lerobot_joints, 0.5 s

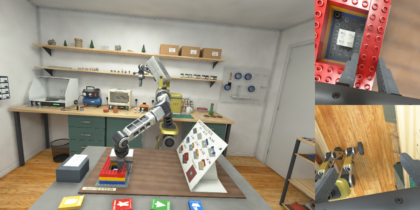R joints 9 126 20 105 -46 105 -156, 297 -359 1283, 0 0 -100, 0 -100 0, 110. L joints 61 89 -93 53 -55 79 -132, 259 631 897, -1 -35 -94, -100 -4 2, 30. Torso joints 468. Base. Camera 118 1319 1379, -2 -98 -18, -100 1 7
{"right_j1.pos": 8.9, "right_j2.pos": 126.4, "right_j3.pos": 19.9, "right_j4.pos": 104.5, "right_j5.pos": -46.0, "right_j6.pos": 104.8, "right_j7.pos": -155.8, "right_grip.pos": 100, "left_j1.pos": 61.4, "left_j2.pos": 88.9, "left_j3.pos": -93.1, "left_j4.pos": 53.1, "left_j5.pos": -54.7, "left_j6.pos": 79.1, "left_j7.pos": -132.4, "left_grip.pos": 28, "t1.pos": 467.9, "forward.pos": 0.0, "left.pos": 0.0, "turn_left.pos": 0.0}

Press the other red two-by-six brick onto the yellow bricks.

{"right_j1.pos": 8.1, "right_j2.pos": 127.3, "right_j3.pos": 20.5, "right_j4.pos": 104.3, "right_j5.pos": -45.5, "right_j6.pos": 104.5, "right_j7.pos": -155.5, "right_grip.pos": 100, "left_j1.pos": 58.8, "left_j2.pos": 86.0, "left_j3.pos": -94.7, "left_j4.pos": 49.2, "left_j5.pos": -51.8, "left_j6.pos": 77.0, "left_j7.pos": -135.0, "left_grip.pos": 19, "t1.pos": 467.1, "forward.pos": 0.0, "left.pos": 0.0, "turn_left.pos": 0.0}
